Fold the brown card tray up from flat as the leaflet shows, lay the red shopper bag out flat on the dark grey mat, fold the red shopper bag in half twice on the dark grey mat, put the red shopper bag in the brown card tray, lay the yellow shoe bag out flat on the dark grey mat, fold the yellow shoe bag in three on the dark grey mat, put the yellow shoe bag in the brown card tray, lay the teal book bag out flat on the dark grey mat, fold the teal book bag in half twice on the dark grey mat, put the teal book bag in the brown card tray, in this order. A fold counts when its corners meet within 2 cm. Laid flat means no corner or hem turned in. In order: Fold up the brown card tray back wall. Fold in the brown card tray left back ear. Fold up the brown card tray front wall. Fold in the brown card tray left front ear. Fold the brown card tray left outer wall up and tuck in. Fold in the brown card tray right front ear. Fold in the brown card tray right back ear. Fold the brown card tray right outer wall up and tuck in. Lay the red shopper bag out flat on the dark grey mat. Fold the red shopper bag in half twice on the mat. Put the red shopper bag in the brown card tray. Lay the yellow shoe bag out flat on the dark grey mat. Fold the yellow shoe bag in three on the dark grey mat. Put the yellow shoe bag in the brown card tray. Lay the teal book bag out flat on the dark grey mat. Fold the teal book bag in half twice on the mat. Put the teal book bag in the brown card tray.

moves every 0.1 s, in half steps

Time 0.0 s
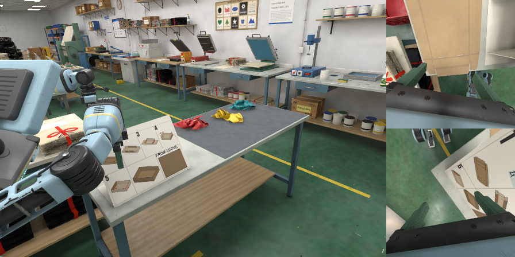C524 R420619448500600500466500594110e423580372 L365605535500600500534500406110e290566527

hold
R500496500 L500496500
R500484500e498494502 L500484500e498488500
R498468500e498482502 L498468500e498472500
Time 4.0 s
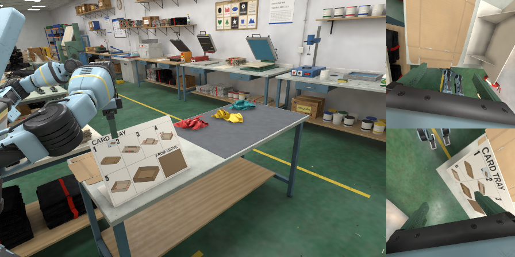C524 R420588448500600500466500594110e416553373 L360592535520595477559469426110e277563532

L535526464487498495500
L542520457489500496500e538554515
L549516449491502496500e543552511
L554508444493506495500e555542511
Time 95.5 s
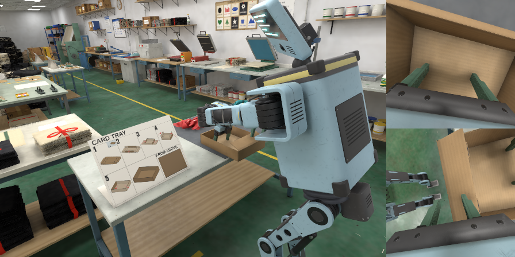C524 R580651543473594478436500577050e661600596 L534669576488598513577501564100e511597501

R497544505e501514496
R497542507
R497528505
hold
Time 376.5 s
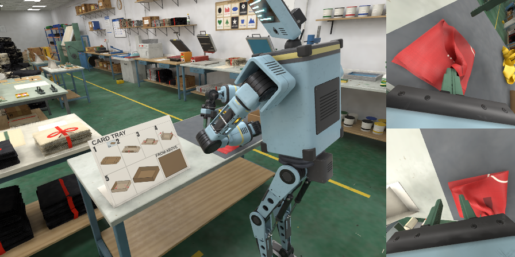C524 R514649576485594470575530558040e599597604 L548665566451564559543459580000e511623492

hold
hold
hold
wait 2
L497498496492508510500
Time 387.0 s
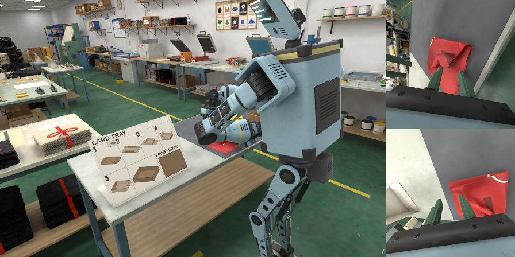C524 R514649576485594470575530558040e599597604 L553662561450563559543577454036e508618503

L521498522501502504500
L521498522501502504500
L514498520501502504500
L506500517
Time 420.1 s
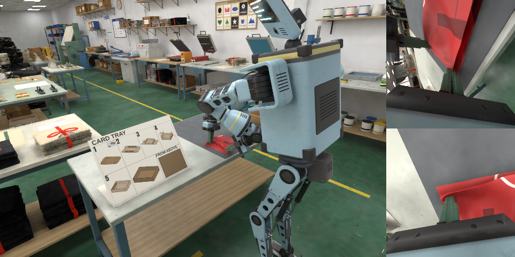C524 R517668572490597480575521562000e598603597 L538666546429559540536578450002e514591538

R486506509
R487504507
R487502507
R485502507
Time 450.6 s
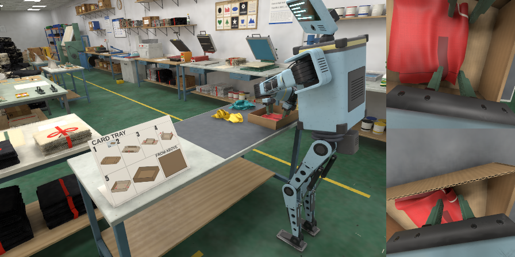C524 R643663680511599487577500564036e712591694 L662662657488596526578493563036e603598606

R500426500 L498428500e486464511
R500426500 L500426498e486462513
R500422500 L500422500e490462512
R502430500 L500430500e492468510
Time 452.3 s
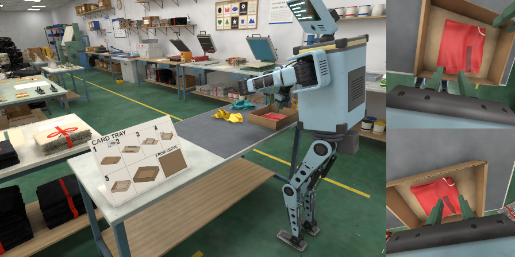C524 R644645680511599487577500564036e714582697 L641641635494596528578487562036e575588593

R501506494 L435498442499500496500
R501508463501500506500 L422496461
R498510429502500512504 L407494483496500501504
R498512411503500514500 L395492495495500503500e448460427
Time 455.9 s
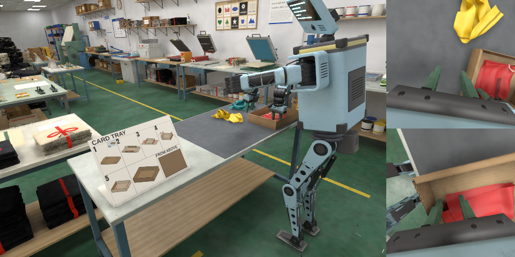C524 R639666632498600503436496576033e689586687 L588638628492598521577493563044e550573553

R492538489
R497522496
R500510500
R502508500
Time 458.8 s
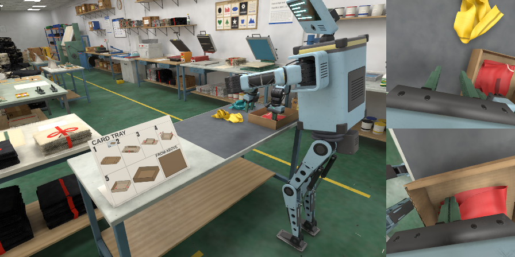C524 R636664634498600503436496576002e688586686 L588638628492598521577493563044e550573553

R517486513
R516498509
R517508505
R514514499
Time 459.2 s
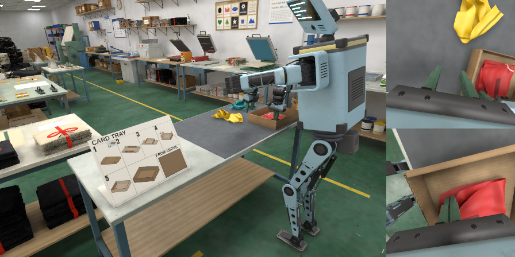C524 R639663636498600503436496576002e691585689 L588638628492598521577493563044e550573553

R510516498
R504516497
R501518494
R500518492
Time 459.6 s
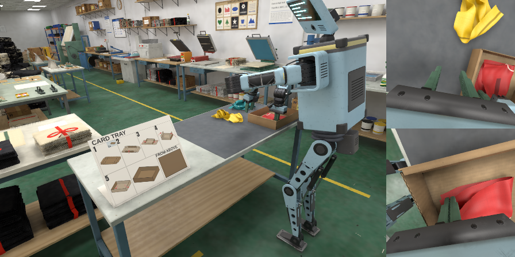C524 R641667635498600503436496576002e692587688 L588638628492598521577493563044e550573553

hold
R500502498
hold
hold
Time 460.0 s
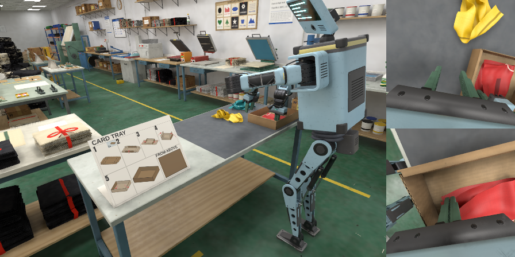C524 R641668635498600503436496576002e692588688 L588638628492598521577493563044e550573553

hold
R500500500500500500510
R500502500500500500506
hold
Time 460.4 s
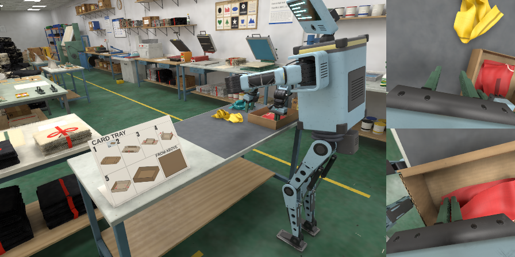C524 R641668635498600503436496576005e692588687 L588638628492598521577493563044e550573553

R500502500500500500504
R502500500500500500505
R507502492
R512502487
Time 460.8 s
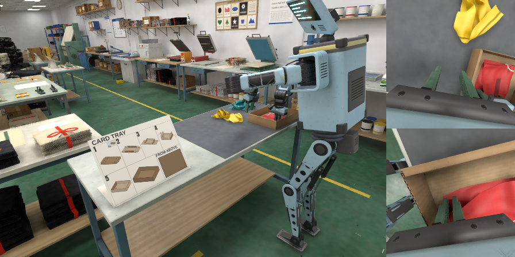C524 R642669634498600503436496576010e692589687 L588638628492598521577493563044e550573553

R515502483
R513500485
R504486491e494488501
R493470497
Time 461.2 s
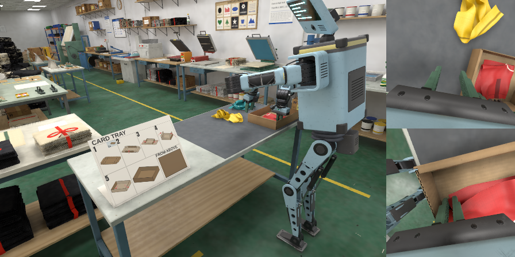C524 R643667631498600503436496576010e691588687 L588637628492598521577493563044e550573553

R488462500
R490466500
R496480499
R498492500
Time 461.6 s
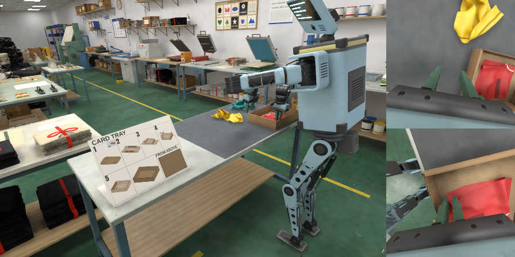C524 R642661631498600503436496576010e690585688 L588638628492598521577493563044e550573553

hold
hold
R502498502498524500503
R505496505496550501507
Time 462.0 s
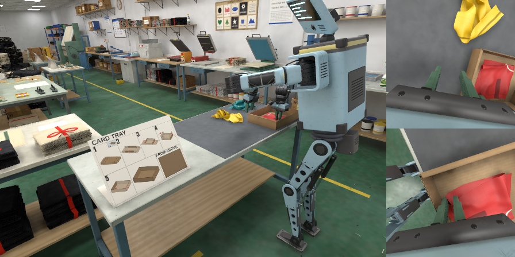C524 R642660632498600502446497584017e690585688 L588638628492598521577493563044e551573553

R507496505494558501500
R507496505494558501504
R505494505496560499500
R505494503496558499504
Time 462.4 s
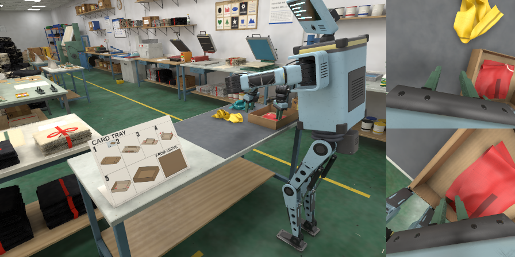C524 R643659633498600499488501599025e696589689 L588638628492598521577493563044e550573553

R505494503496558501500e517512505
R505496503496558501503
R505496505496558501500
R505494505496558501504
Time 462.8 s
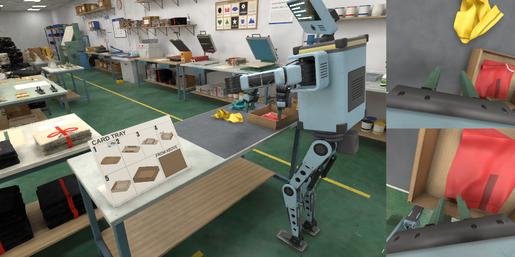C524 R644658633497600497532504595032e700593689 L588638628492598521577493563044e550574553

R505494503496560501500
R505494505496558501504
R505494505496558501500
R503496504496554501500e516510501
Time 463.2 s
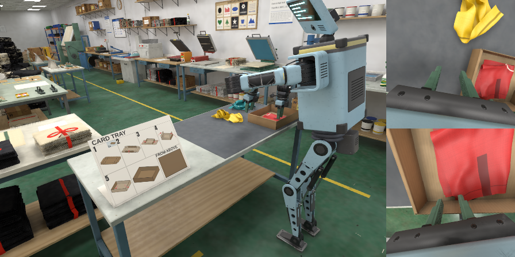C524 R645657634495600496570507571036e705597689 L588638628492598521577493563044e550574553

R502498502498532498500
R500498502500512500500
R500500500500502500500
hold
R502502500
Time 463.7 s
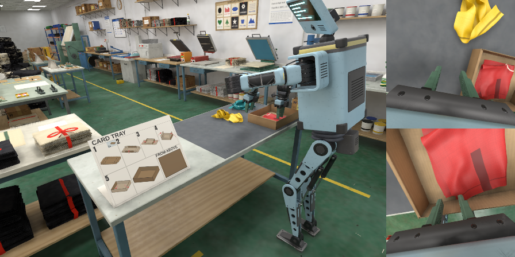C524 R646656635495600496576507564036e706597689 L588638628492598521577493563044e550574553

R517508503502500498500
R531514504505500495504
R538516504507500492500
R534516505505500493500
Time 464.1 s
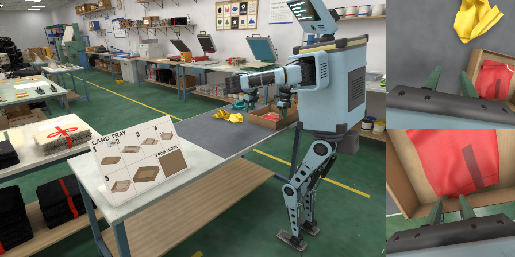C524 R652659635499600499577502564040e708598689 L588638628492598521577493563044e550574553

R521510504503500495500
hold
R500500500
hold
R498502498500500500496
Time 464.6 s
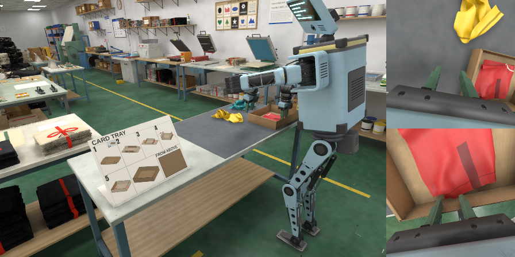C524 R654660636500600500577500564040e709598690 L588638628492598521577493563044e550574553

R492516493497500505500
R487530488493500508500
R492536489495500505500
R497534496
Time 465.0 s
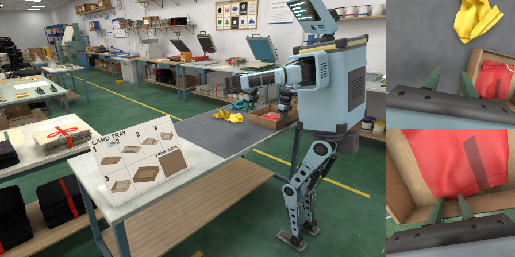C524 R652665634497600497577505564036e710602688 L588638628492598521577493563044e550574553

R500528500
R500520500
R500510500
hold
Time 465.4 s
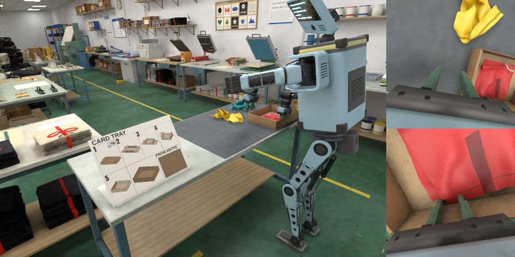C524 R652669634497600497576504564036e711603687 L588638628492598521577493563044e550573553

hold
hold
R502506502498500500495
R505504503498500502490
R505504505
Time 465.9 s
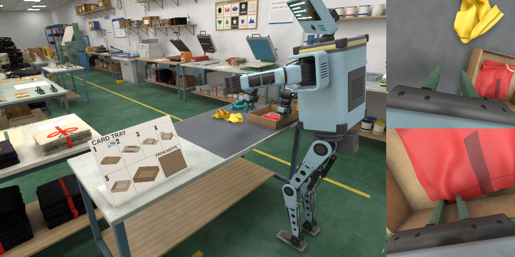C524 R652669634496600497576505564027e711603687 L588638628492598521577493563044e550574553

R505504505498500500490
R507506505
R505504505498500500495
R508504507
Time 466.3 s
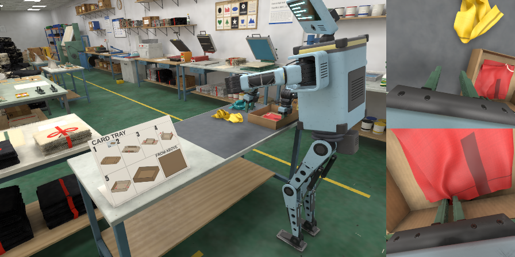C524 R653669635496600497576505564012e713603688 L588638628492598521577493563044e550574553

R507506505500500500494
R508506507500500500494
R508506507
R507504505
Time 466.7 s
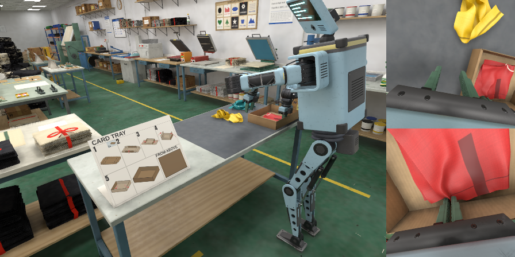C524 R654669636495600496576506564006e715602688 L588638628492598521577493563044e550574553

R507504505
R505504503500500498490
R503502504502500498500
R499484504505500495500e482488504
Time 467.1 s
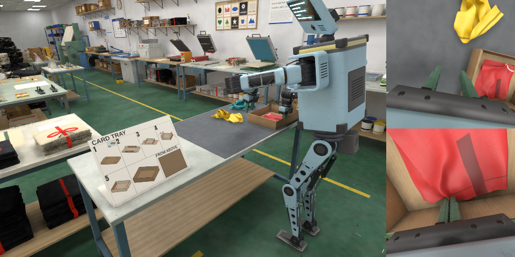C524 R655669637496600496576505564002e715602689 L588638628492598521577493563044e550574553

R497468507507500492500e473480506
R497476507507500494500
hold
hold
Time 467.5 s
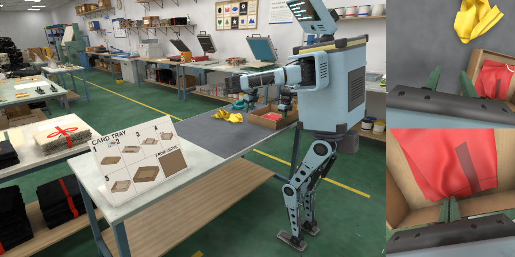C524 R654665638500600500576500564002e711600690 L588638628492598521577493563044e550574553

hold
hold
R489498498
R476498495
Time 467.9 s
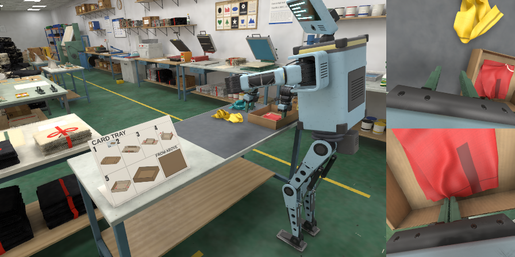C524 R654664637500600500576500565002e710600689 L588638628492598521577493563044e550574553

R474502495502500498500
R479504496503500495500
R483506497505500495500
R487508497505500493500
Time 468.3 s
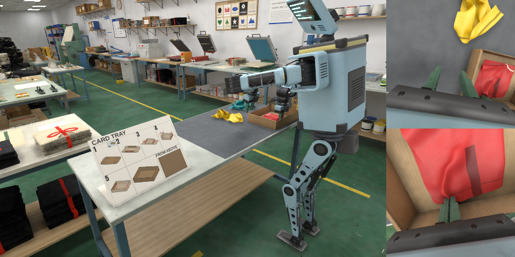C524 R649665636503600503576495564002e704600687 L588638628492598521577493563044e550574553

R489510496507500492500
R491510496507500492500
R493506497505500495500
R498502498
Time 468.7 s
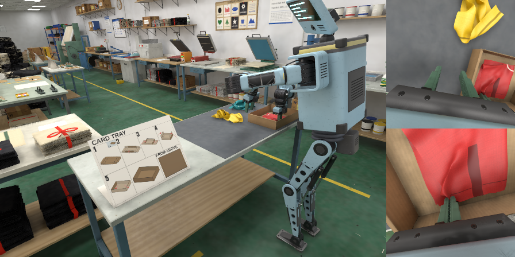C524 R647667636508599507576489564002e699601684 L588638628492598521577493563044e550574553

hold
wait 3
R500502502
hold
hold
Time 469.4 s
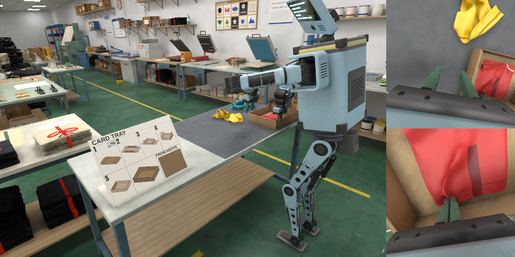C524 R647667636508599507576490564002e699601684 L588638628492598521577493563044e550574553

hold
R500500498498500500510
R497500496498500500514
R497500495498500502500
R496498493498500502506
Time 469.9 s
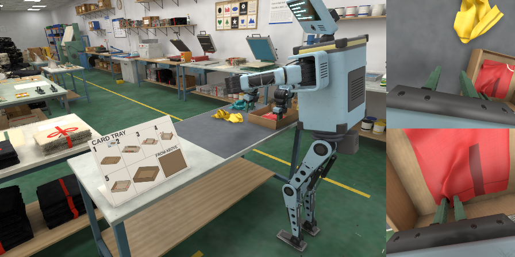C524 R646667635507600506576491564016e699601684 L588638628492598521577493563044e550574553

R497498495498500502500
R497496495498500502508
R497488495497500505500
R496478493495500505506
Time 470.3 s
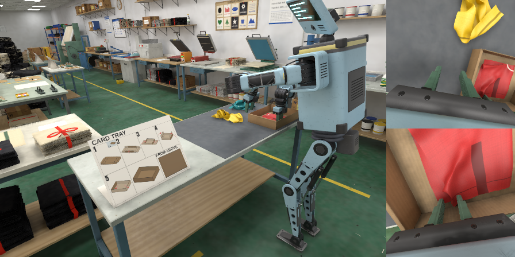C524 R646666634505600504576494564030e699601685 L588638628492598521577493563044e550574553

R498470490493500508500
R500468490493500508500
R501478494
R500492498
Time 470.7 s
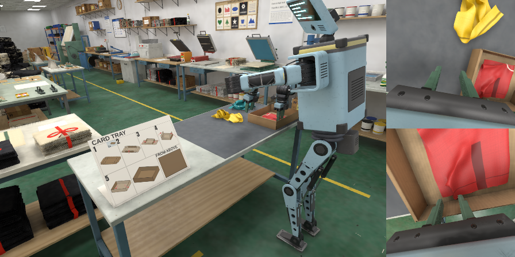C524 R645660632500600500576500564036e701600686 L588638628492598521577493563044e550574553

hold
hold
R510512498500500500492
R518522496500500500490
